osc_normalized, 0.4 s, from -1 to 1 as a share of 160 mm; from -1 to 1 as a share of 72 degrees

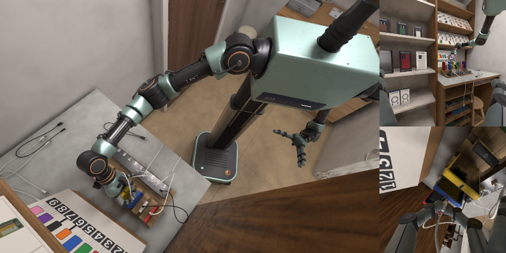R 517 -513 1062, 31 46 -83, -91 -12 -41, 46, tips 0 -8 144, 12 104 128, -12 7 144. L 165 169 1047, 56 -80 20, -81 -58 -5, 126, tips 0 96 132, 12 -103 128, -12 -103 128. Base. Camera 544 -367 1848, -44 4 -90, -15 98 12

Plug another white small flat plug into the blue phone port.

[0.006, -0.005, -0.009, 0.016, 0.033, 0.042, 0.50, 0.000, 0.000, 0.000, 0.000, 0.000, 0.000, 0.000, 0.000, 0.000, 0.002, 0.000, 0.000, 0.000, 0.000, 0.000, -1.00, 0.000, 0.000, 0.000, 0.000, 0.000, 0.000, 0.000, 0.000, 0.000, 0.000, 0.000, 0.000]
